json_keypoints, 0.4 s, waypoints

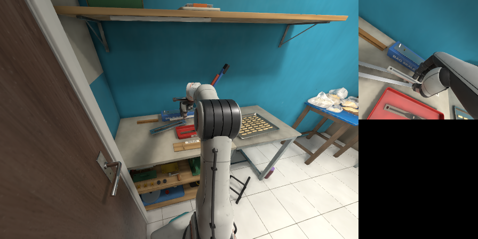R 713 -221 896, -2 1 -100, 98 -22 -2, 11, tips 21 49 176, 34 80 178, 9 81 177, -14 60 80, -31 59 73. Camera 22 121 1423, 74 -32 -59, -40 -92 0
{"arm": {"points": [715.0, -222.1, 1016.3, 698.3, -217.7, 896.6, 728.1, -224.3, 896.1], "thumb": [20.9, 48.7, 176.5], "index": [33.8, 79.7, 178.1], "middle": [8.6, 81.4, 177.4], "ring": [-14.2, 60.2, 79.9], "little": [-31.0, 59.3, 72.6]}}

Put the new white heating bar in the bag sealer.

{"arm": {"points": [809.1, -235.9, 1022.1, 800.6, -233.3, 902.0, 820.0, -238.1, 902.2], "thumb": [23.1, 68.2, 169.9], "index": [30.8, 67.7, 174.2], "middle": [8.1, 73.3, 173.7], "ring": [-14.4, 60.6, 79.6], "little": [-30.4, 59.3, 72.5]}}
